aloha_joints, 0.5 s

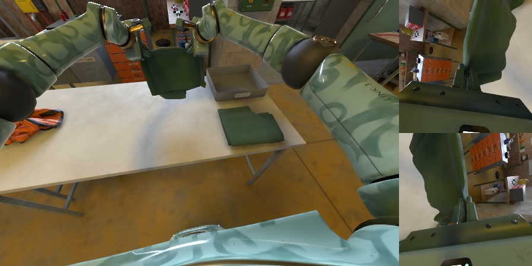R joints 101 12 -88 44 -114 51 -76, 786 -84 325, 73 30 -61, 64 2 77, 7. L joints 101 13 -86 44 -114 52 -77, 787 97 324, 72 -30 -62, -65 -1 -76, 8. Torso joints 327. Base. Head -10 52. Camera 144 -14 556, 61 -11 -79, -17 -98 0
[1.758, 0.227, -1.505, 0.768, -1.987, 0.905, -1.340, 0.08, 1.767, 0.204, -1.531, 0.771, -1.995, 0.887, -1.320, 0.06, 0.327, 0.000, 0.000, 0.000, -0.174, 0.906]

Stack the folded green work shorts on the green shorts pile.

[1.757, 0.226, -1.504, 0.763, -1.986, 0.904, -1.343, 0.07, 1.766, 0.199, -1.531, 0.764, -1.997, 0.886, -1.321, 0.04, 0.327, -0.034, -0.032, 0.000, -0.174, 0.906]
